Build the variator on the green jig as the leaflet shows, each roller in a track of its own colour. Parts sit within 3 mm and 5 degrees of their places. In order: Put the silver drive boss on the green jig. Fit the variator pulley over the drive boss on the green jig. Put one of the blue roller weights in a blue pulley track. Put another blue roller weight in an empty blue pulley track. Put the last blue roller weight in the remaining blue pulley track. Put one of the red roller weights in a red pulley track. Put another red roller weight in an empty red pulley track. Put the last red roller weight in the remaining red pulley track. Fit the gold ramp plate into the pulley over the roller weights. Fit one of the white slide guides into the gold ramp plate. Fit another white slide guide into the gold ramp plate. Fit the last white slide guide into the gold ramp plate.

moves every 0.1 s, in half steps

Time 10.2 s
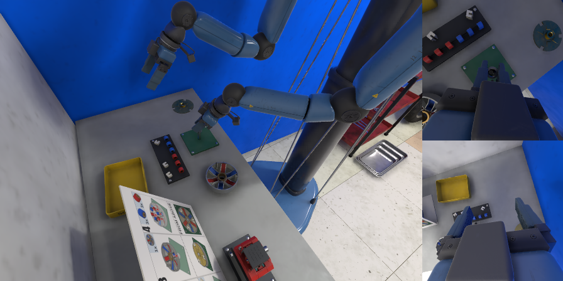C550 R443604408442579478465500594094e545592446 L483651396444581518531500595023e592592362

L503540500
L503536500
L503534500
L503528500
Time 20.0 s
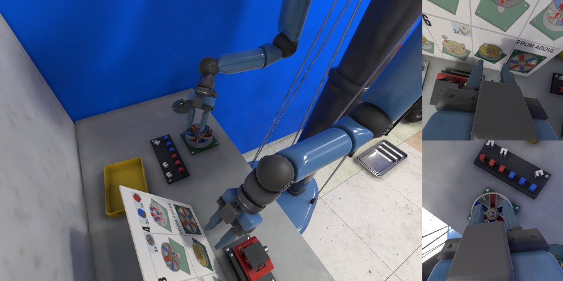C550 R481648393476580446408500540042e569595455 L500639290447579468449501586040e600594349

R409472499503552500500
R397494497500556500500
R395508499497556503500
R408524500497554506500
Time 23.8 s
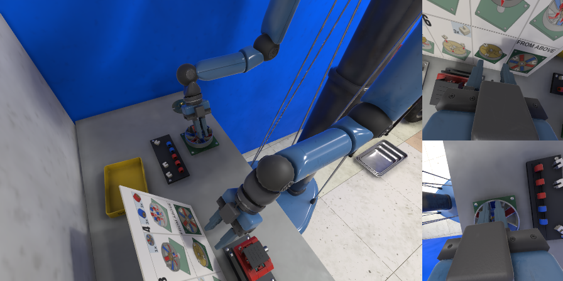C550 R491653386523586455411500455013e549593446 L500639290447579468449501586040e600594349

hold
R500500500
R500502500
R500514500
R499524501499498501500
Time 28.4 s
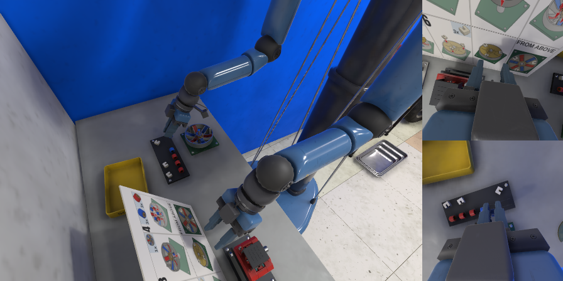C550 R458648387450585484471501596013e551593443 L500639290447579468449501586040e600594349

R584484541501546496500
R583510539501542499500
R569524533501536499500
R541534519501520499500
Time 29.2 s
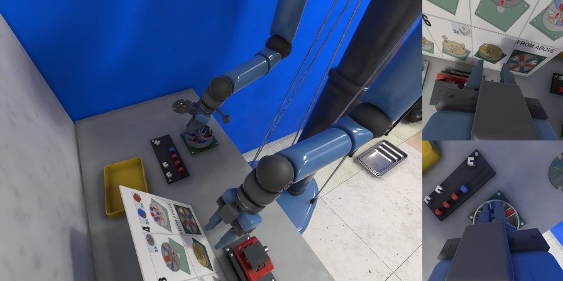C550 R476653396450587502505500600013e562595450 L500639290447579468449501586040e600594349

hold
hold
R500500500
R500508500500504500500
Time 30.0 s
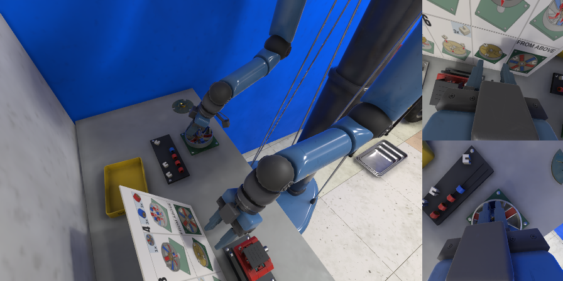C550 R476658396450587505510500600013e561594449 L500639290447579468449501586040e600594349

R501504499500500500506
R500500500
hold
hold
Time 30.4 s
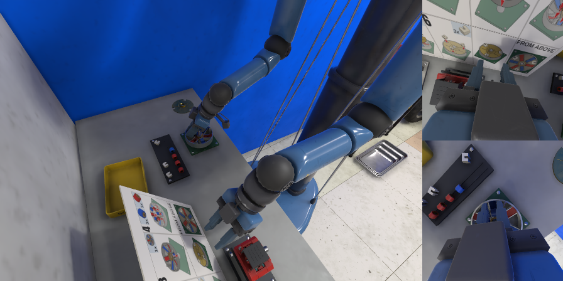C550 R476658396450587505510500600019e561594449 L500639290447579468449501586040e600594349

hold
R500488500
R500464500
R489450489499490501500
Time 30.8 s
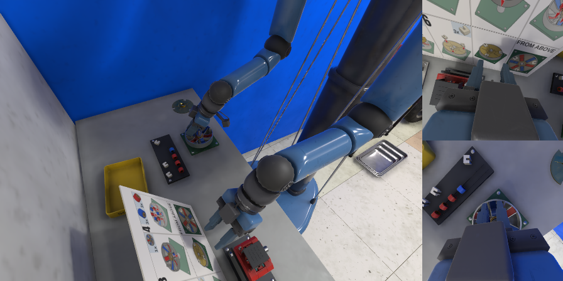C550 R476655396450587505510500600019e561594450 L500639290447579468449501586040e600594349

R468450467497472506500
R447464448496456510503
R433486437496448513500
R436510437497450514500
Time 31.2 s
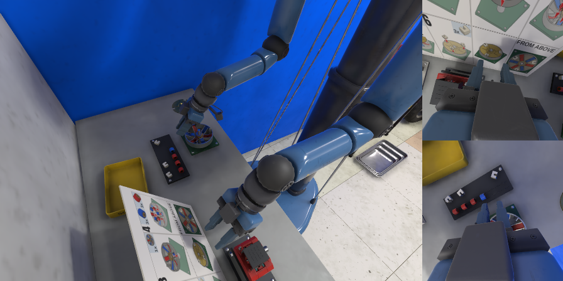C550 R466647386446583487480502598019e557594446 L500639290447579468449501586040e600594349

R450532448498454516500
R468540467497466514500
R486538486497480508500
R499528496
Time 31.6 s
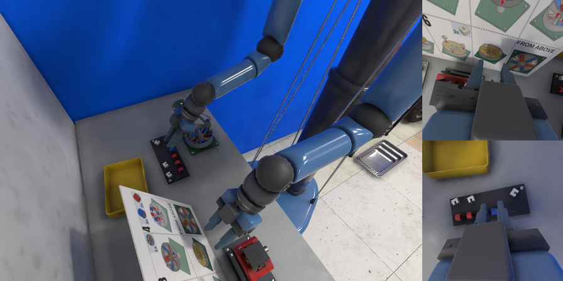C550 R458655378444578472456501590022e552593443 L500639290447579468449501586040e600594349

R501514499500498503500
hold
hold
hold
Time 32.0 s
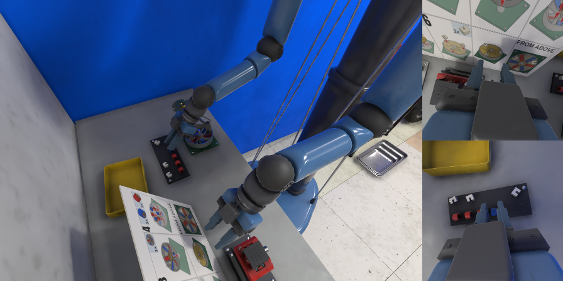C550 R458657377443577471455500589022e552593443 L500639290447579468449501586040e600594349

R500508500
R500518500
R500518500
R500512500
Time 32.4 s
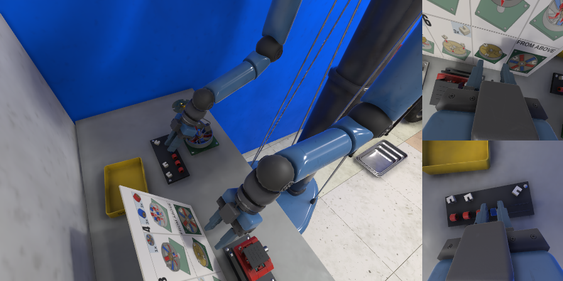C550 R458660377443577471455500589022e551593442 L500639290447579468449501586040e600594349

R500506500
hold
hold
R500500500501500499485
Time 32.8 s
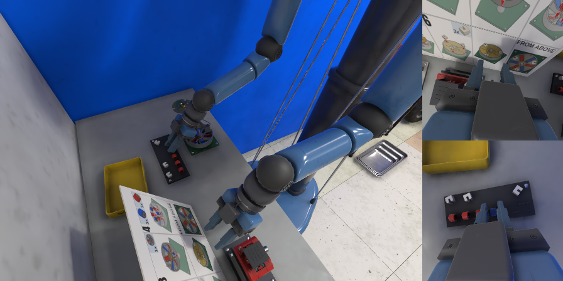C550 R458661377443577472455500589022e551593442 L500639290447579468449501586040e600594349

hold
hold
hold
hold
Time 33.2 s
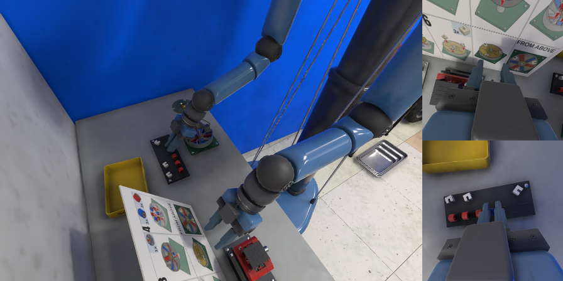C550 R458661377444578472455500589013e551593442 L500639290447579468449501586040e600594349

hold
R500496500
R500478500500498500500
R503456500500494500500
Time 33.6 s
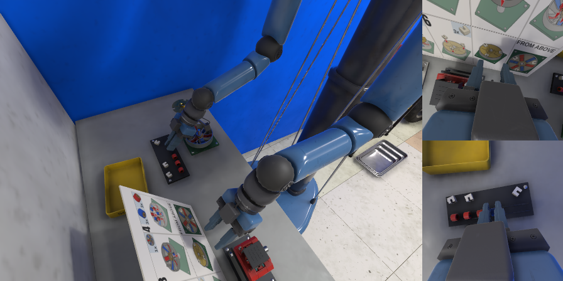C550 R458657377444578471454500589013e551593442 L500639290447579468449501586040e600594349

R510434504500486497500
R520424514501478496500
R542438529503472497500
R562462543501470499500
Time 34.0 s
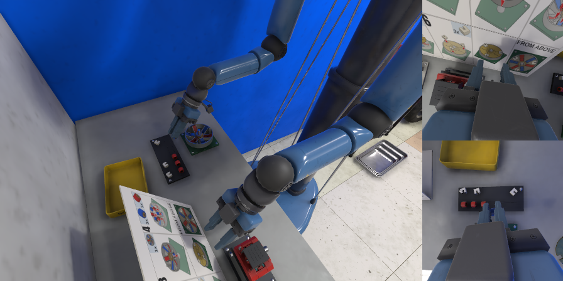C550 R465644382452579463439500579013e557594448 L500639290447579468449501586040e600594349

R573482552501470499500
R577494556501470499500
R577504556500470500500
R573512552500470500500
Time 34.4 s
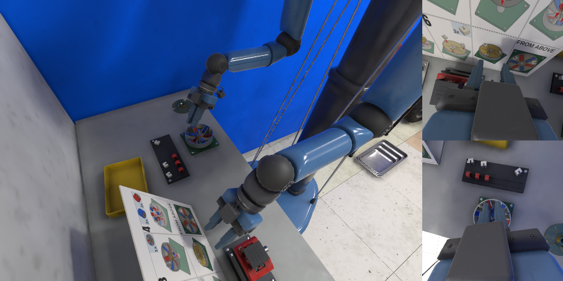C550 R481643394461580454423500564013e573594458 L500639290447579468449501586040e600594349

R559528540500476500500
R541542527500482500500
R520544514500490500500
R507536504
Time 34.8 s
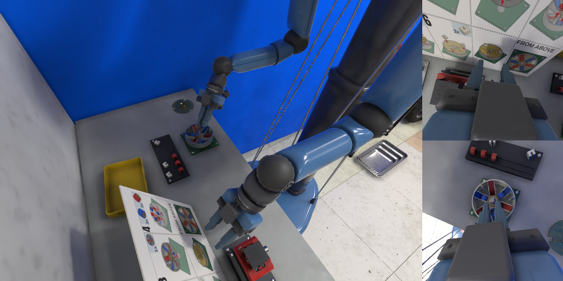C550 R489651399467580449416500554013e581593460 L500639290447579468449501586040e600594349

R500520500
hold
R500500500
hold
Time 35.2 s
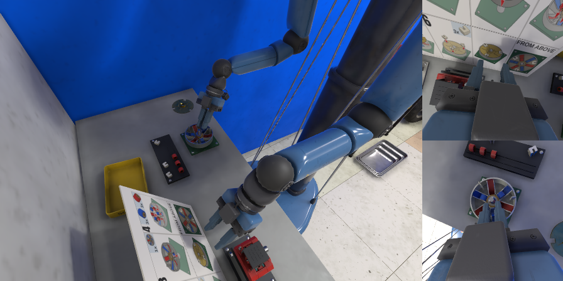C550 R489653399467580449416500555013e580593460 L500639290447579468449501586040e600594349

R500502500
R500512500500504500500
R500524500500506500500
R500524500
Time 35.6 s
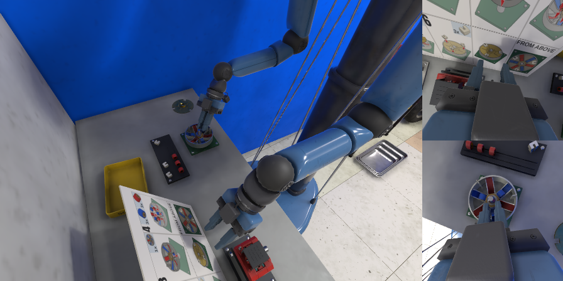C550 R489656399466580450418500557013e580593460 L500639290447579468449501586040e600594349

R500518500500502500510
R500508500500500500506
hold
hold
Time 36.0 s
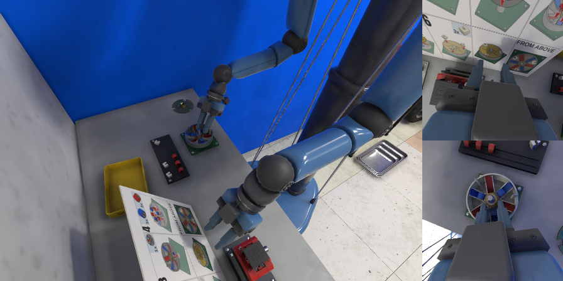C550 R489658399466580450418500557020e580593460 L500639290447579468449501586040e600594349

R500496500
R500474500
R496454496500502500500
R475450474500512500500
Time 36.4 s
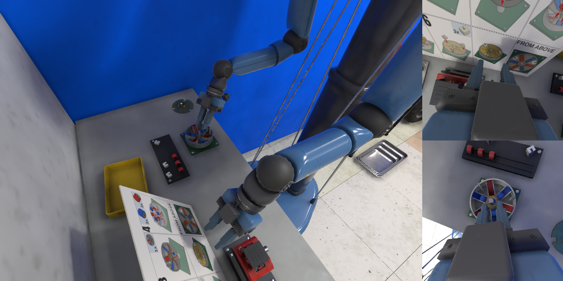C550 R488652398465580451419500558019e580593460 L500639290447579468449501586040e600594349

R453458448500524500500
R439476431500532500503
R433492426500534500500
R430502425499534501500
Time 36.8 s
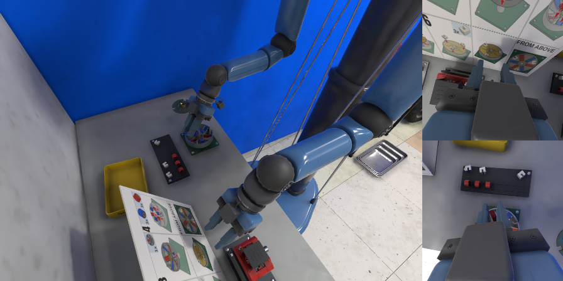C550 R474647383454580461435500576019e567595455 L500639290447579468449501586040e600594349

R432508427497534503500
R443520436497532503503
R455532448497528503500
R475538471497518503500
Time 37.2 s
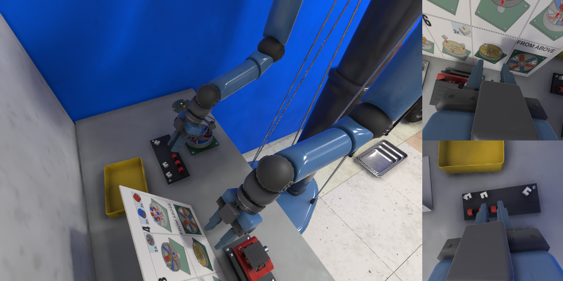C550 R463652371445578470451500587022e553593442 L500639290447579468449501586040e600594349

R490536490499508501500
R500524500
hold
R501500501
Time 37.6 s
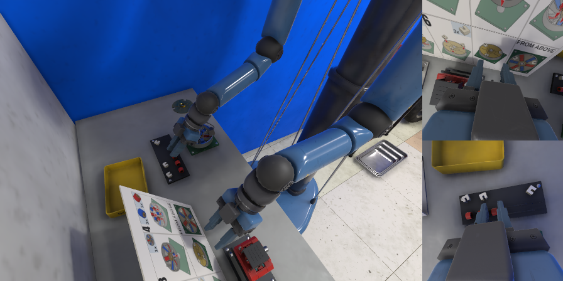C550 R462657369444578471455500589022e551593440 L500639290447579468449501586040e600594349

hold
R500502500
R499510499
R497516500
R497516500
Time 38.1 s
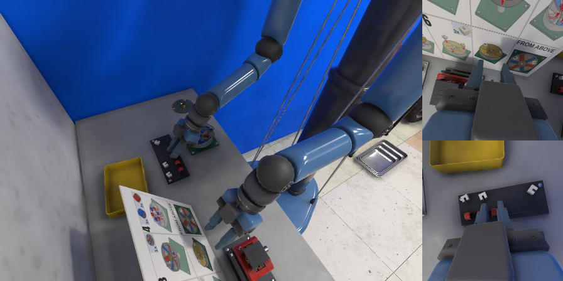C550 R461659369444578471455500589022e550592439 L500639290447579468449501586040e600594349

R500514500
hold
hold
hold
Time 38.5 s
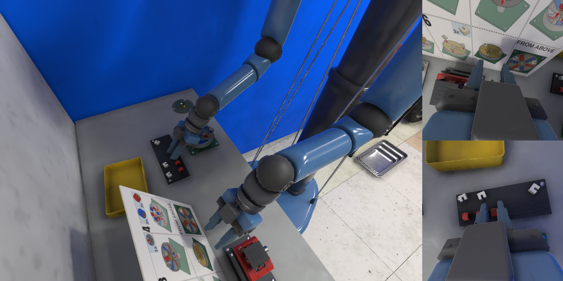C550 R461661369444578471455500589022e550592439 L500639290447579468449501586040e600594349

R501500501500500500485
hold
hold
hold
hold
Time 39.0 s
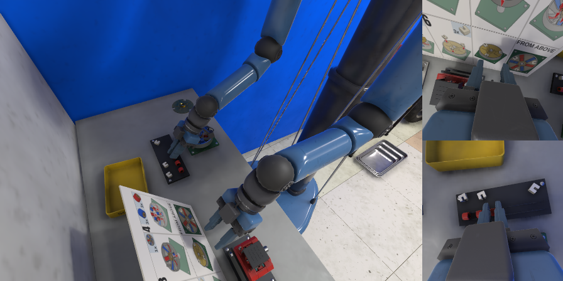C550 R461661369444578471455500589013e550592439 L500639290447579468449501586040e600594349

hold
R500488500500502500500
R500466500
R504444504500510497500
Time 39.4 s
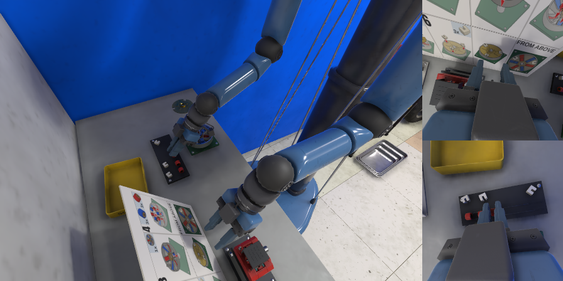C550 R461656369444578472456500590013e550592440 L500639290447579468449501586040e600594349

R513426513501520496500
R528430526501526496500
R549450545500528497500
R564472557501530499500
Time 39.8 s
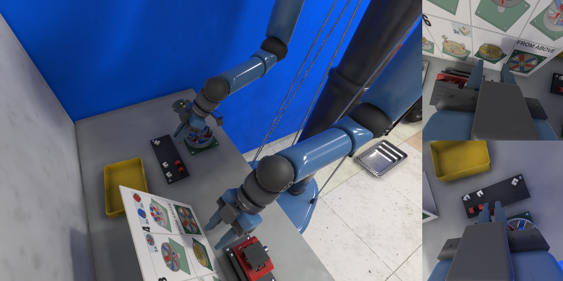C550 R469643377442580484474501597013e556594444 L500639290447579468449501586040e600594349

R573490563501530499500
R574500565501530499500
R574508565501532499500
R563520556500528500500
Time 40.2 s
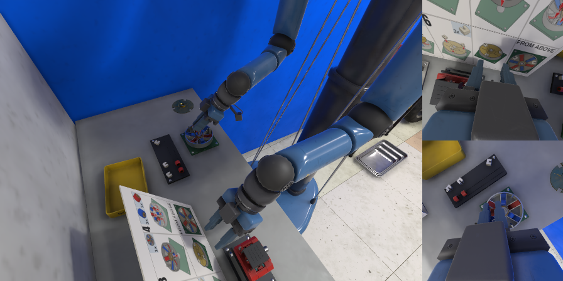C550 R484643389440580496494500600013e566595455 L500639290447579468449501586040e600594349

R546536542500522500500
R529544527500514500500
R513542510
R504530501
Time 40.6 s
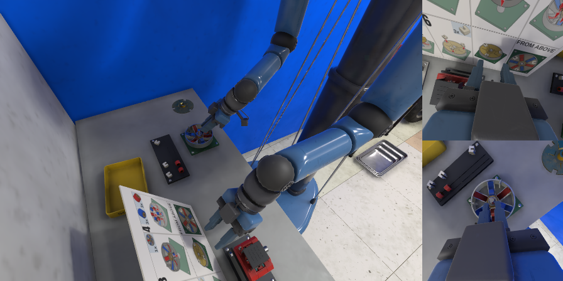C550 R491652395440580503505501600013e569594460 L500639290447579468449501586040e600594349

R500512500
R500502500
hold
hold
R499512499500504500500
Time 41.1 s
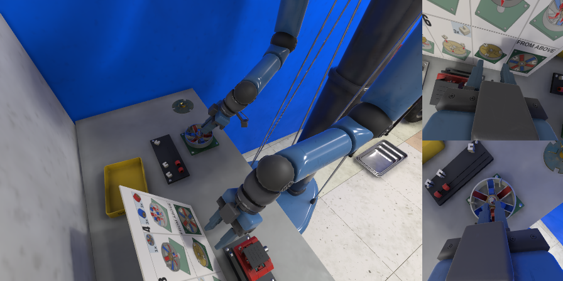C550 R491653395440580503506501600013e569594460 L500639290447579468449501586040e600594349

R500524497500508500500
R501524499
R501518501501502499510
R501510501500500500506
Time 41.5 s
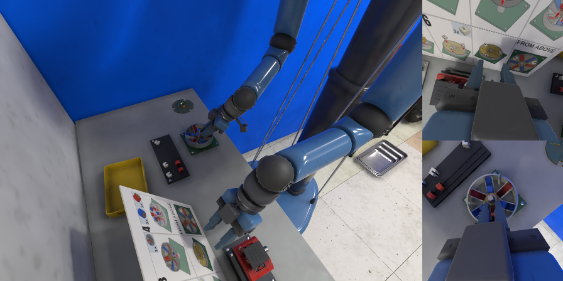C550 R491658395440580505509500600013e568595458 L500639290447579468449501586040e600594349

hold
hold
hold
hold
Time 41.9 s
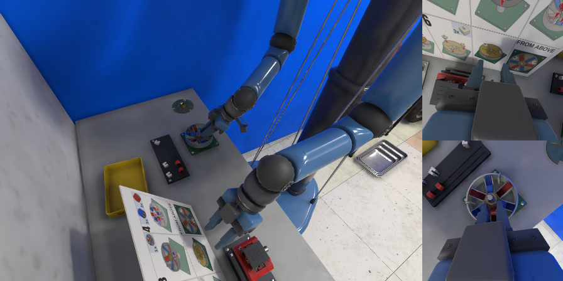C550 R491658395440580505509501600019e568595458 L500639290447579468449501586040e600594349

R500496500
R500474500
R496454496500498500500
R476450470500486500500
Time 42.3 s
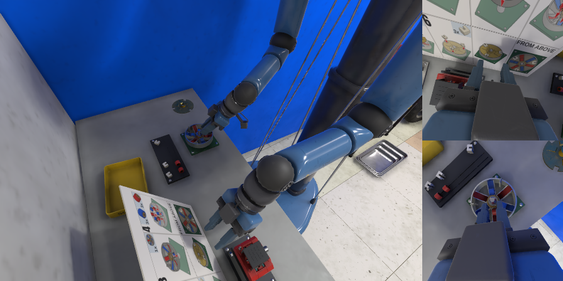C550 R490652394440580504507501600019e568594459 L500639290447579468449501586040e600594349

R456458443501474499503
R442476426500466500500
R436492417499462501500
R436502417499460501500
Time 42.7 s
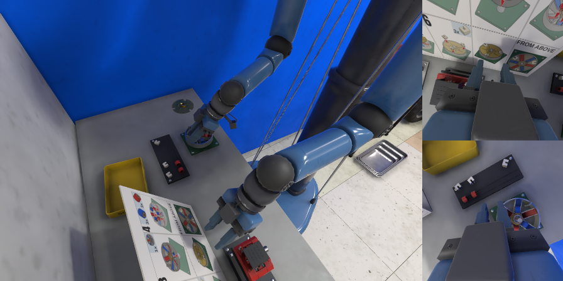C550 R477647377441580488481501598022e562594449 L500639290447579468449501586040e600594349

R439508420500460503500
R447522429499464504500
R458534443497470506500
R475540466499480504500
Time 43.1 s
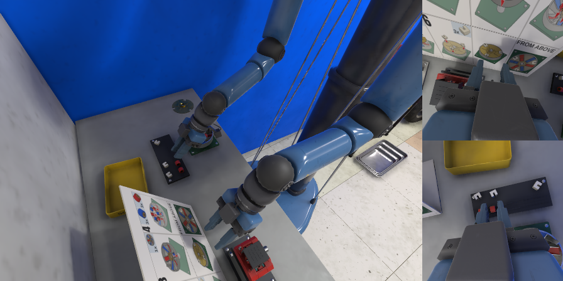C550 R466653363443578473457500590022e552593439 L500639290447579468449501586040e600594349

R492538486499490501500
R500524497
hold
hold
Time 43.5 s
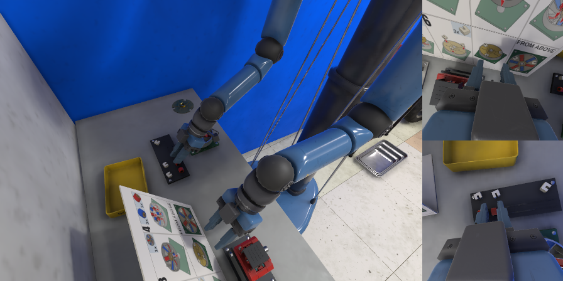C550 R465657362444578471455500589022e550592437 L500639290447579468449501586040e600594349

R499508499
R496518496
R496518496
R499514499500500500485
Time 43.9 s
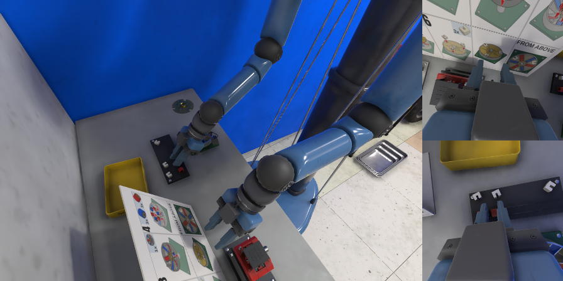C550 R465660361444578471455501589022e549591436 L500639290447579468449501586040e600594349

hold
hold
hold
R501500501
